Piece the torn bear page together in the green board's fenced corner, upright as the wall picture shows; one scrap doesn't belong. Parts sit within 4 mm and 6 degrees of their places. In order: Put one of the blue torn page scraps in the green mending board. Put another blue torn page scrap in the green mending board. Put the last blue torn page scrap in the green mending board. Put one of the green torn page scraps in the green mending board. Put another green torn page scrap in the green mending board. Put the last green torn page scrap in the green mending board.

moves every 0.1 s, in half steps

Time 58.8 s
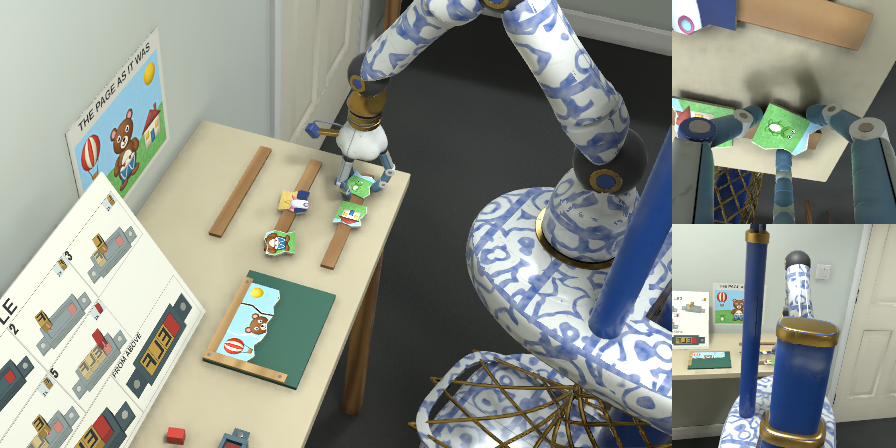C546 R522784553500600500559500581050t500468647i529517647m470517647e563658524

Rt500506499i500500499
Rt500503498i495497498m505498498
Rt500501499
Rt500501500i494497499m505497499
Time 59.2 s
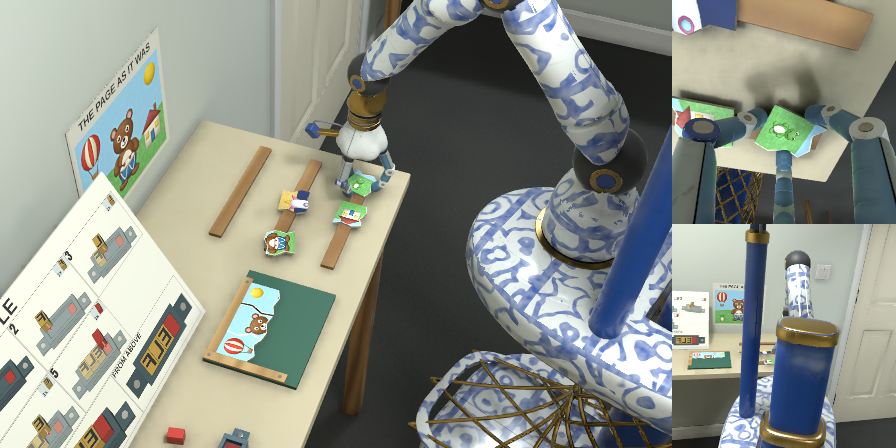C546 R522784553500600500559500581045t500472646i528515647m472516646e563658524

R500494500i495499499
R500488500
R500480500
R500474500
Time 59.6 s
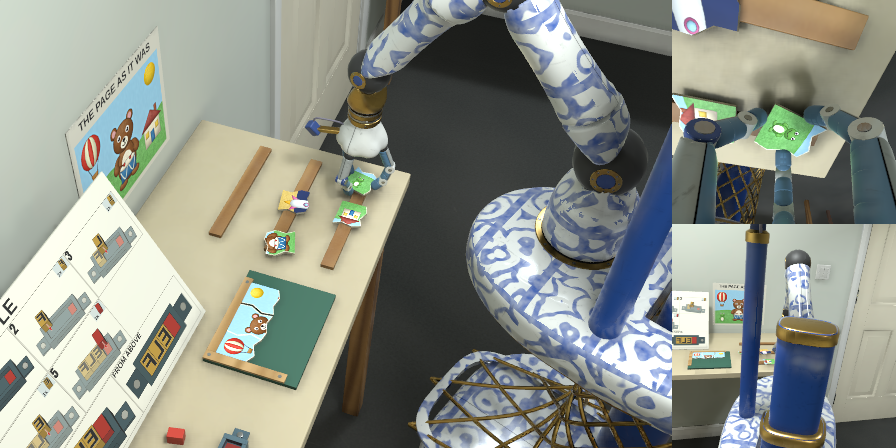C546 R522782553500600500559500581044t500473647i527515647m471516647e564656524

R500470500i497499499
R500472500
R500482500t500502499
hold
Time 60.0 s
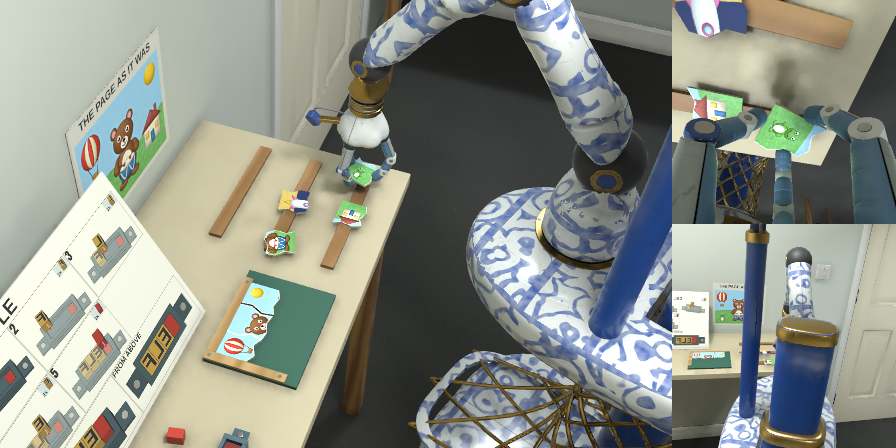C546 R522777553500600500559500581044t500473647i527515646m472516647e567654522

hold
hold
R496496483501490498500
R491494466501482498500
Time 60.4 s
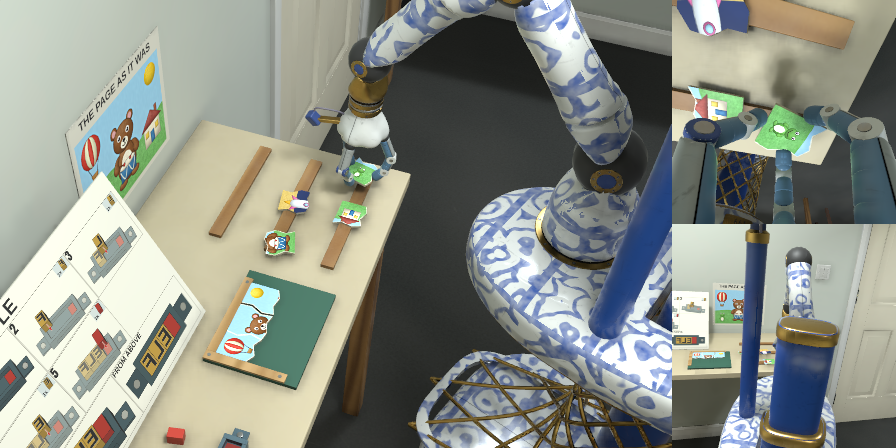C546 R521777552500600500557500582044t500473646i527515646m472516647e567654521

R487494446500472500500
R483492434499464502500
R477490417500454500500e507490478
R474490400500448500500
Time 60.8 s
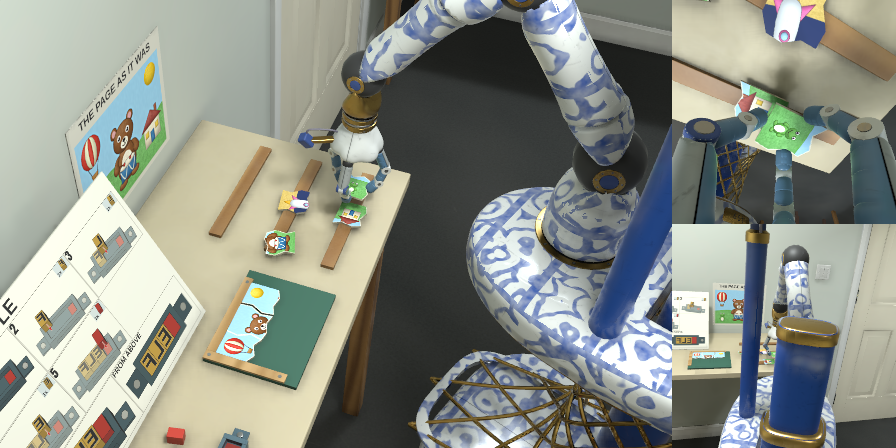C546 R518775538500600500534500594043t500473646i527515646m472516647e568652517

R473492395500444500500
R474494393500442500500
R474498393500442500500
R474500393497442501500i498499500m503497499
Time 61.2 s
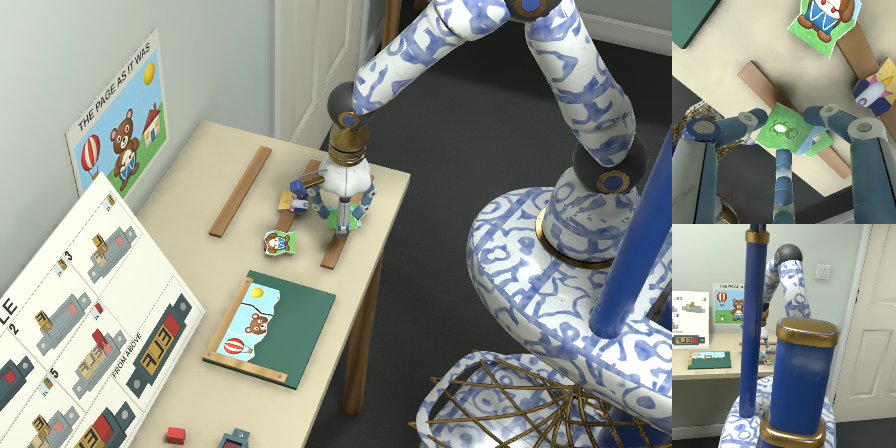C546 R512774516500600501494499600043t500473646i527515646m472516647e567652510

R472502392497442501500
R473502395499442502500
R474502393500442500500
R473500395500444500500
